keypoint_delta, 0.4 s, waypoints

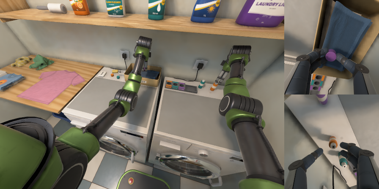R 566 475 601, 0 100 0, -65 0 -76, 43, tips 0 -31 145, 12 29 147, -12 29 147. L 20 456 712, 0 100 6, 6 -6 100, 16, tips 0 18 145, 12 -17 147, -12 -15 146. Base. Camera 583, 0 73 69, 100 0 0

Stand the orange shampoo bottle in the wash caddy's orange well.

R496535502503501500497500493t500501500i500499500m500499500 L500500500499501485501499515t500482493i500519491m500517493 B500500500
